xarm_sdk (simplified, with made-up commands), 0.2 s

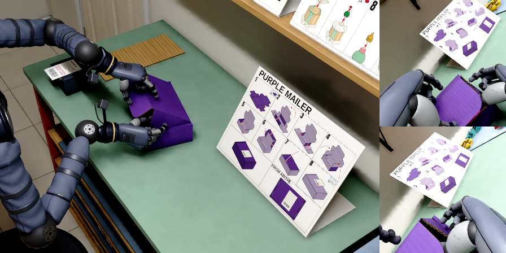R 542 -114 106, 86 45 -23, 43 -89 -11, 21, tips 16 21 124, 15 71 125, 7 43 74, -10 40 66, -22 39 60. L 523 -44 159, 23 -10 -97, -88 40 -26, 45, tips 16 -7 124, 15 -89 126, 7 -44 74, -10 -41 66, -22 -39 59. Base. Camera 96 -1261 1182, 33 67 -67, 90 -44 -1
right.set_servo_cartesian([541.6, -114.2, 105.9, -154.9, -75.2, 1.5])
right.set_gripper_position(188)
right.move_thumb(16.2, 20.7, 124.4)
right.move_index(15.1, 70.7, 125.1)
right.move_middle(6.6, 43.1, 73.5)
right.move_ring(-10.1, 39.8, 65.9)
right.move_little(-21.7, 38.9, 59.7)
left.set_servo_cartesian([523.2, -44.0, 159.4, -165.2, 0.3, -114.2])
left.set_gripper_position(396)
left.move_thumb(16.3, -6.7, 124.4)
left.move_index(15.4, -89.0, 125.7)
left.move_middle(6.6, -43.8, 74.2)
left.move_ring(-10.0, -40.5, 65.6)
left.move_little(-21.6, -38.7, 59.4)
base.move(0.0, 0.0, 0.0)

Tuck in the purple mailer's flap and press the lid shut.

right.set_servo_cartesian([531.9, -115.0, 106.3, -154.8, -74.9, 1.4])
right.set_gripper_position(169)
right.move_thumb(16.1, 23.2, 124.3)
right.move_index(15.1, 71.2, 125.1)
right.move_middle(6.6, 43.2, 73.7)
right.move_ring(-10.2, 39.9, 65.6)
right.move_little(-21.3, 39.3, 59.5)
left.set_servo_cartesian([523.6, -44.0, 158.7, -165.0, 0.2, -114.1])
left.set_gripper_position(405)
left.move_thumb(16.3, -5.6, 124.4)
left.move_index(15.4, -89.2, 125.7)
left.move_middle(6.6, -43.8, 74.3)
left.move_ring(-10.1, -40.6, 65.4)
left.move_little(-21.3, -38.6, 59.5)
